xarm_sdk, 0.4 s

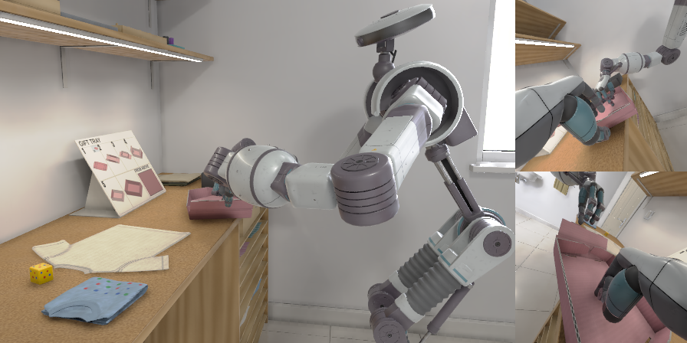R 694 -87 20, 10 28 -95, 36 88 30, 0, tips 30 55 100, 27 51 150, 8 54 93. L 624 147 105, 14 -51 -85, -24 82 -53, 36, tips 21 -30 153, 30 -86 154, 6 -86 155. Base. Camera 310 1510 428, 16 -97 -17, -99 -16 0
right.set_servo_cartesian([694.0, -87.3, 19.5, 162.6, -0.6, 157.9])
right.set_gripper_position(0)
right.move_thumb(29.6, 54.8, 99.7)
right.move_index(27.4, 51.0, 149.5)
right.move_middle(8.3, 54.4, 93.3)
left.set_servo_cartesian([623.9, 147.3, 105.3, -148.3, -0.3, -164.0])
left.set_gripper_position(254)
left.move_thumb(21.2, -30.1, 153.4)
left.move_index(29.6, -86.3, 154.4)
left.move_middle(5.6, -85.9, 154.7)
base.move(0.0, 0.0, 0.0)

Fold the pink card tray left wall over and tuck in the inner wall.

right.set_servo_cartesian([695.0, -87.6, 10.5, 162.9, -0.6, 157.8])
right.move_thumb(29.6, 55.0, 99.4)
right.move_index(26.4, 52.1, 150.0)
right.move_middle(8.2, 53.9, 94.0)
left.set_servo_cartesian([628.1, 147.3, 69.2, -148.4, -0.4, -164.0])
left.set_gripper_position(255)
left.move_thumb(21.1, -30.2, 153.5)
left.move_index(29.5, -86.5, 154.4)
left.move_middle(5.6, -85.7, 154.5)
